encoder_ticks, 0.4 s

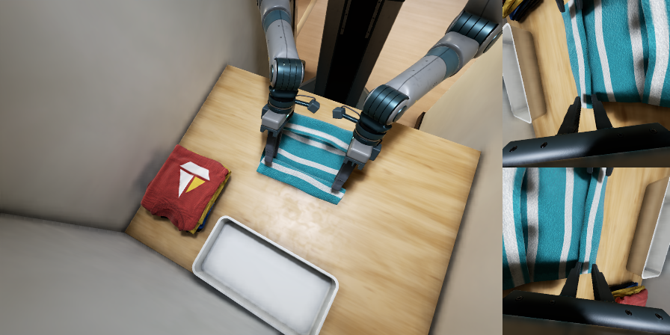R joints -4 5 -22 109 -11 -77 -59, 512 -149 51, 50 -5 -87, 86 -13 50, 26. L joints 4 6 -31 103 -2 -74 -66, 540 61 51, 49 -13 -86, -86 13 -50, 26. Torso joints 921. Camera 789 -23 812, -27 -21 -94, -31 94 -12
2006,2106,1801,3288,1928,1173,1379,26,2094,2121,1694,3218,2030,1205,1293,26,921

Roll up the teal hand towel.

2157,2076,1850,3180,2069,949,1322,30,2236,2058,1723,3087,2131,984,1259,30,920
